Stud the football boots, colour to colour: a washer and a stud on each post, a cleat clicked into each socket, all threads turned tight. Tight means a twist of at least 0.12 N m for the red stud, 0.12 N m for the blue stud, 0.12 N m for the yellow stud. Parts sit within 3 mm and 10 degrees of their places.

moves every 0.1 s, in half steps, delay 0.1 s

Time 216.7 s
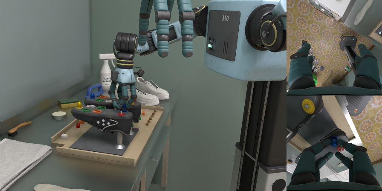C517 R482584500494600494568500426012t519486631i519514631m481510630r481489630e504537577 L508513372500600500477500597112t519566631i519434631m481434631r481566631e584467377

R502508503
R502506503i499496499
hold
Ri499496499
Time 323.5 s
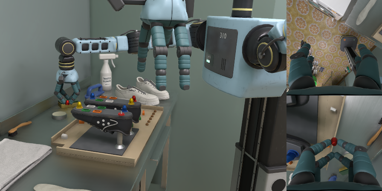C517 R426590536498599510401499484012t519486630i519514630m481506628r481494628e495534569 L508526373500600500477500597112t519566631i519434631m481434631r481566631e584480377

R560462457506384501500t500509497m500494497r500506497e513484540
R563466455504384502500i500485494
R568470451504384502500
R570472450501386502500t500509497m500495498r500505498
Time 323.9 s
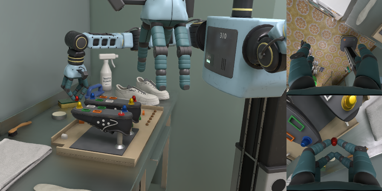C517 R435584528489599509434500425012t519486630i519514630m481506628r481494628e498532577 L508526372500600500477500597112t519566631i519434631m481434631r481566631e584480377

R573476448501386502500
R573480448501386502500t500508497i500486495r500504498
R574484445499384503500i500487495m500496498
R572486446499384503500t500507497i500488495r500503498e510492518
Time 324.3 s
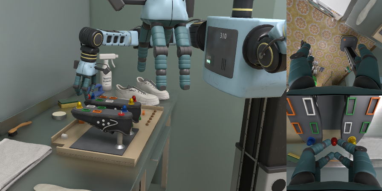C517 R447580519484599501494500400012t519486631i519514631m481506628r481494628e501532581 L508526373500600500477500597112t519566631i519434631m481434631r481566631e584480377

R571490444498384501500m500497499
R569494446498384501500t500507498r500503499
R568498447498384501500t500508497i500486494m500495498r500505498
R566500448500384500500t500509497i500485494m500494497r500507497
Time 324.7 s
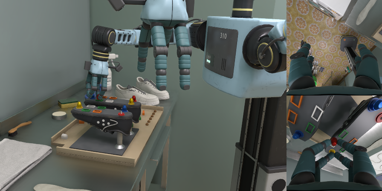C517 R458579510486598490558501418012t519486631i519514630m481507628r481493628e502531583 L508526373500600500477500597112t519566631i519434631m481434631r481566631e584480377

R566500451499384498500r500506497
R565502453499384498500i500486495
R563504457499384498500t500508497i501487495m500496498r500504498
R561504461500384500500e487502477
